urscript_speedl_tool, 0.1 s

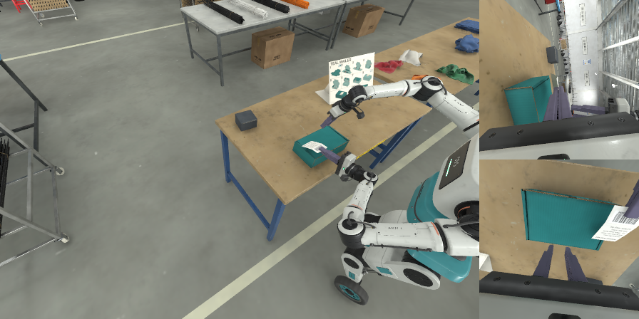R 483 760 867, -16 94 29, -85 1 -52, 30. L 428 791 702, -54 14 83, -8 -99 11, 0. Base. Camera 1721, -1 78 63, 100 1 0

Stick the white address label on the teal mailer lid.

speedl(in_tool([-0.007, 0.003, -0.001, -0.03, 0.01, 0.07]), a=5) # right
rq_move(195) # right
speedl(in_tool([-0.249, -0.011, 0.056, 0.00, -0.14, 0.01]), a=5) # left
rq_move(255) # left
set_base([0.000, 0.000, 0.00])
